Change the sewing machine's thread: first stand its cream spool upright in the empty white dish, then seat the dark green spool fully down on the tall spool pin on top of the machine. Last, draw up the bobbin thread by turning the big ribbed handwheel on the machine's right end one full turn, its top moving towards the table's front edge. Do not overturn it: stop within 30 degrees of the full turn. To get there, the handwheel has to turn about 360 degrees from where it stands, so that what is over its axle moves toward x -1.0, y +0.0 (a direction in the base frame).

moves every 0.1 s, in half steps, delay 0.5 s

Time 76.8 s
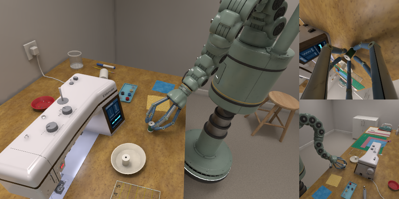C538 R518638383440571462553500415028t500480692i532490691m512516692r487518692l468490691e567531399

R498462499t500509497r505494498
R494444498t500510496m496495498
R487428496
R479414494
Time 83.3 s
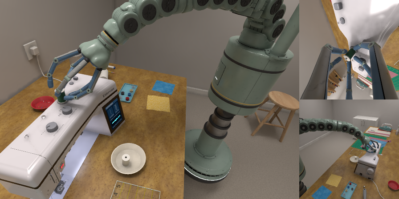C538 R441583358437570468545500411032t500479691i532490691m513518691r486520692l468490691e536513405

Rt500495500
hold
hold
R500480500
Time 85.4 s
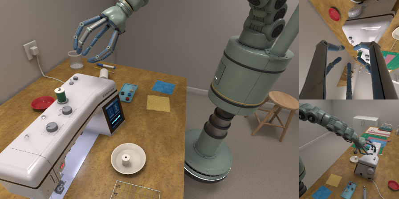C538 R451566397442567453532465412056t500466691i532490691m520528692r480528692l468490691e541488447

R505592526483506487500
R502582513486506490500
R501564502492504493500
R498544501495504496500
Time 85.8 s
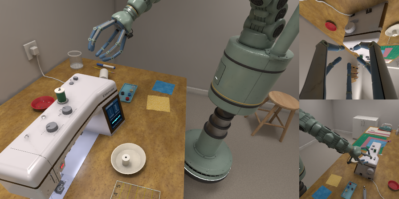C538 R456577415447564444520446419056t500466691i532490691m520528692r480528692l468490691e541500462

R500522500
hold
hold
hold
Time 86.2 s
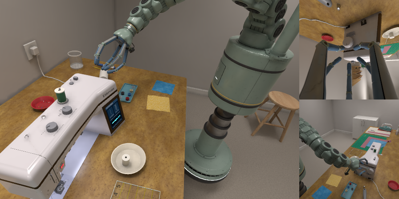C538 R457596420451562439512435425056t500466691i532490691m520528692r480528692l468490691e538517461

hold
Rt500505501i499500501m499499501r501499501l501500501
Rt500528503i501500507m500500506r500500506l499500507
Rt500559498i485505510m490487510r510487510l515505510
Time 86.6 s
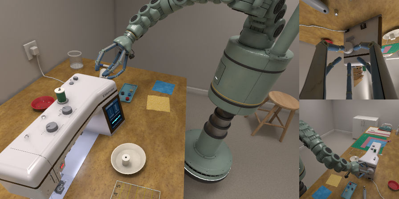C538 R457600421451561438510434426056t500466691i532490691m520528692r480528692l468490691e537520461

Rt500580482i477507510m486480510r514480510l523508510
Rt500566476i479507505m487482505r513482505l521507505
Rt500537480
Ri493502500m496494499r504494500l507502500
Rt500500499i495501499m497496499r503496499l505502499
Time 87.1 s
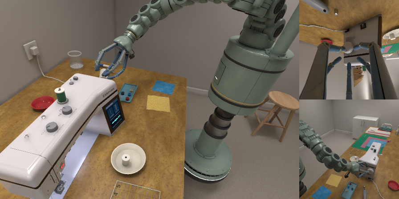C538 R457599420451562439510434426045t500483694i533489696m520528696r480528696l467489696e537520461

Rt500484510i490503488m496495489r504495489l506502489
Rt500461520i497501464m498497466r502497466l503501466
Rt500449519i505498440m500500440r500500439l499500440
Rt500462510i510497442m504505444r496505444l492498445
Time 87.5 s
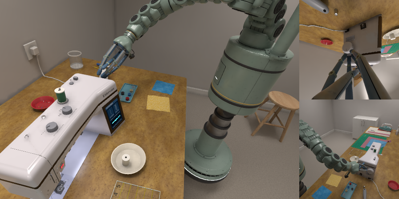C538 R457599420451562439510434426043t500561671i511497704m507509704r493509704l489496704e537520461

Rt500474507m503505461r497504461
Rt500471515i499500484m500499480r500499480l497499482
Rt500485505i502499496m501502494r499502494l497499494
Rt500491501m501501497r499502497l498499496
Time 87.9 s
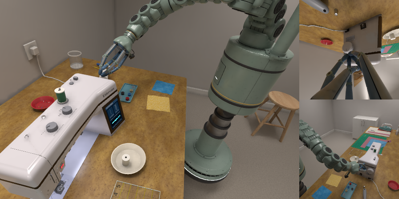C538 R457599420451562439510434426020t500534686i504499682m505507684r496506684l494498683e537520461

R495510496t500492502i503499500
R487528488m500500498
R479546479r500500499
R473558477
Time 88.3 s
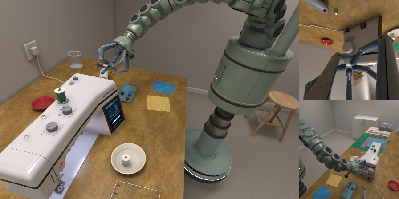C538 R457599420451562439510434426012t500509690i512496633m508512637r492511637l487496635e537520461

R473552473
R480544471
R485524473
R491510474
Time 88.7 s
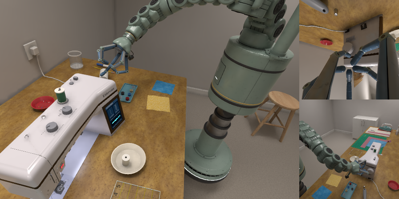C538 R455603418451562438510434426008t500500692i515495633m509513633r491513634l485495633e535526458

R494500477
R496498478
R494502479
R491510481t500503499
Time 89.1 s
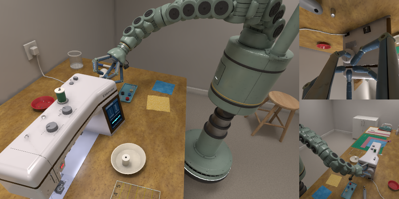C538 R451614413452562438510434426008t500500692i515495633m509513633r491513633l485495633e532537453

R488514484t500507498
R488514486t500509497
R485514487t500510496e486520506
R483512487t500511496
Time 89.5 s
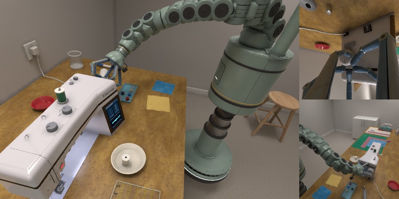C538 R450614410451562439509434426011t500496693i515495633m509513633r491513633l485495633e531537451

R483508487t500511496e485516508
R482502484t500512496e485512508
R481498486e484510510
R482494484t500512496e488510507
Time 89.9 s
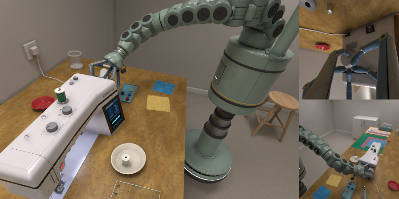C538 R447617410450562439509434425012t500494693i515495633m509513633r491513633l485495633e530540452

R484488483t500513496e488510505
R488484486t500514495e493500502
R490480484t500515494e493494502
R494478484t500516492
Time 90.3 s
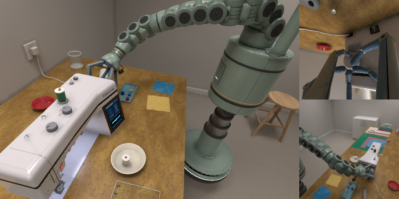C538 R443618411450562439509434425010t500497692i515495633m509513633r491513633l485495633e527542455

R498478485t500518492
R505478483t500519491
R512480483t500520490
R516484480t500520490
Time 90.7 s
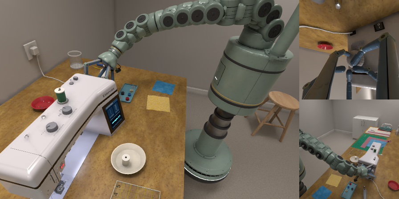C538 R440616411450562440509435425011t500495695i515495633m509513633r491513633l485495633e525541457

R521488477t500519490
R525490474t500516491
R523494473
R521496471t500512494
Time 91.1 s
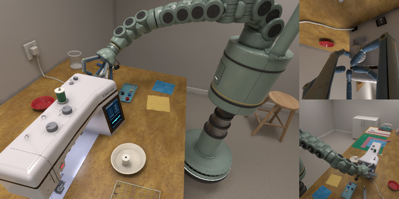C538 R439611412449562440509435425011t500496694i515495633m509513633r491513633l485495633e525537457

R519500472t500511495
R519504472t500512496
R519508472t500511496
R519514472t500511496
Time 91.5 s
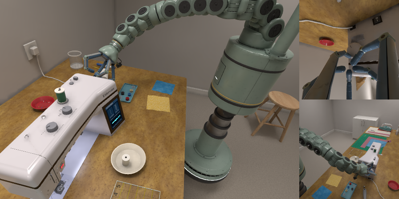C538 R443609412449562440509434425010t500504689i515495633m509513633r491513633l485495633e526531457

R517518472t500510496
R512520474t500509497
R506520475t500509498
R501522475t500508498
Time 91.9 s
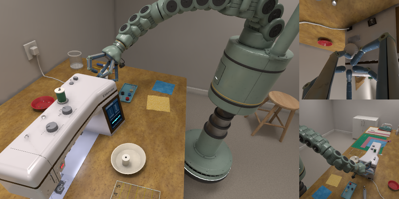C538 R446609411449562440509434425010t500503690i515495633m509513633r491513633l485495633e528528457

R497522474t500507499
R493522475t500505499
R491516474t500505499
Rt500506498
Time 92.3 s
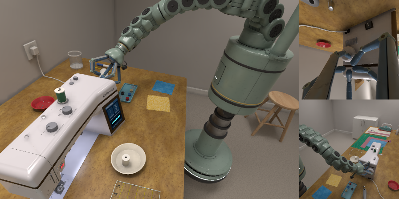C538 R449612411450562440509434425010t500503689i515495633m509513633r491513633l485495633e529530456

R499502477
hold
hold
R503502490
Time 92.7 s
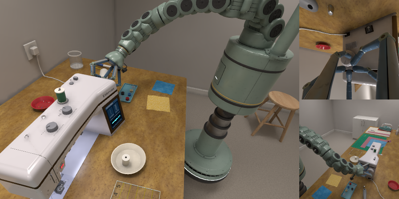C538 R448616411450562439509434425009t500501691i515495633m509513633r491513633l485495633e528534456

R505500504
R509498519
R512490535
R525474543t500496501
R539456543t500493502
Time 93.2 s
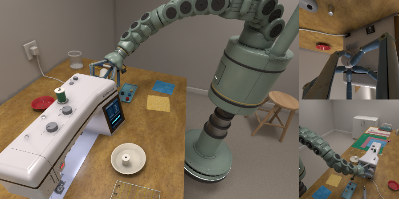C538 R448616411450562439509434425008t500500692i515495633m509513633r491513633l485495633e528535456

R550442542
R553436545t500497501
R556432548
R557432546
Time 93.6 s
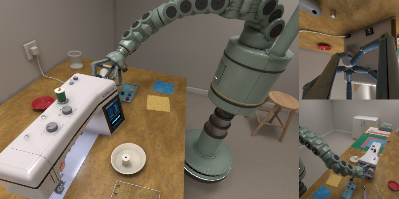C538 R450615416450561439510434426013t500508689i515495633m509513633r491513633l485495633e530531461

R552438543
R547448539
R534458531
R525474522
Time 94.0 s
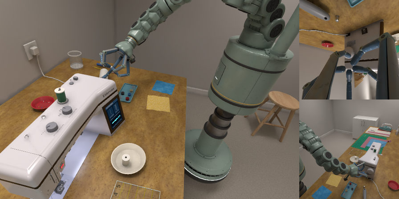C538 R461603425449561439510434426008t500501691i515495633m509513633r491513633l485495633e538514473

R511488514
hold
hold
hold
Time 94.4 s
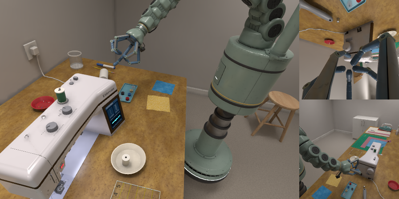C538 R472590432449561439510434426008t500501691i515495633m509513633r491513633l485495633e547502484

Rt500499501i500500501m500500501r500500501l500500501
Rt500485505i505499516m503504516r497504516l496499516
R500500500t500454510i526492545m516522545r484522545l475492545
Rt500425505i559481555m536550555r464550555l442481555
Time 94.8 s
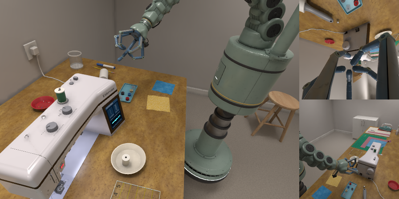C538 R474588435450561439510434426008t500501691i515495633m509513633r491513633l485495633e548500486

Rt500427497i571477538m544561537r456561538l428477538
Rt500454493
Rt500474493i523492500m515520500r486520500l476492500
Rt500488495
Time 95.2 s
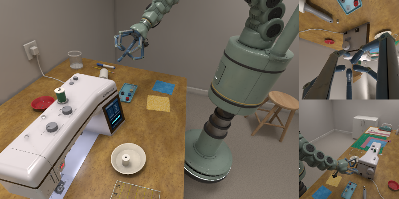C538 R474588435451562439510434426030t500482698i522493654m514519654r486519654l478493654e547500486

hold
hold
hold
hold
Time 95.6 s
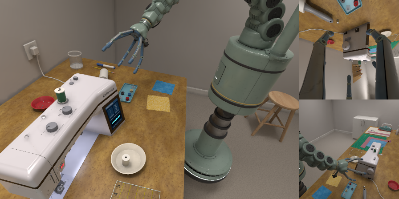C538 R474588435451562439510434426181t500407695i593470692m558580691r442580692l406470692e547500486

hold
hold
hold
hold
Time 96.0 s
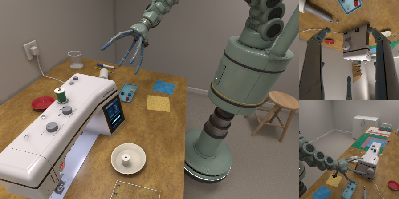C538 R474588435451562439510434426182t500400691i595469691m559581692r441581692l404469692e547500486

hold
hold
hold
hold
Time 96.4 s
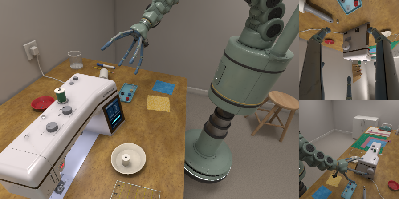C538 R474588435451562439510434426182t500400691i595469691m559581692r441581692l404469692e547500486

hold
hold
hold
hold
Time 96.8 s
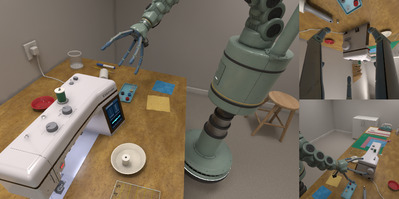C538 R474588435451561439510434426182t500400691i595469691m559581692r441581692l404469692e547500486

done
